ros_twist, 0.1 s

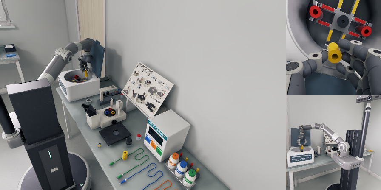R 499 -534 1009, 1 10 -99, 96 29 4, 26, tips 0 -23 176, 30 19 177, 0 26 179, -30 18 177. Base. Camera -1056 34 1844, 62 -55 -56, -60 -79 12

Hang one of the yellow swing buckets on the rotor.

twist: {linear: {x: 0.000, y: -0.001, z: -0.041}, angular: {x: 0.00, y: 0.00, z: 0.00}}
gripper: {position: 0.011}
thumb: {thumb_x: 0.000, thumb_y: -0.016, thumb_z: 0.004}
index: {index_x: 0.000, index_y: 0.000, index_z: 0.000}
middle: {middle_x: 0.000, middle_y: 0.014, middle_z: 0.012}
ring: {ring_x: 0.000, ring_y: 0.011, ring_z: -0.003}
cmd_vel: {linear: {x: 0.000, y: 0.000}, angular: {z: 0.00}}
